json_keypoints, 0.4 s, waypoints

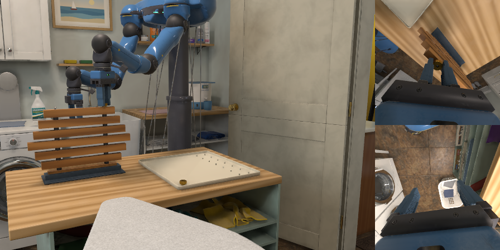R 562 -18 1006, 0 0 -100, 7 100 0, 94. L 647 442 1120, 0 0 -100, 91 40 0, 23. Base. Camera 1295 1641 1245, -66 -73 -16, -74 67 0
{"right": {"points": [561.9, -18.3, 1125.8, 557.5, -75.2, 1005.8, 565.5, 38.6, 1005.8]}, "left": {"points": [647.4, 441.7, 1240.2, 667.2, 450.3, 1120.2, 627.7, 432.8, 1120.2]}, "base": [0.0, 0.0, 0.000]}

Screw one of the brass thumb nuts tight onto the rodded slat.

{"right": {"points": [561.4, -18.6, 1126.3, 557.1, -75.4, 1006.3, 565.1, 38.3, 1006.3]}, "left": {"points": [647.8, 440.7, 1241.0, 674.3, 450.3, 1121.0, 621.4, 431.1, 1121.0]}, "base": [-0.1, 0.0, 0.000]}
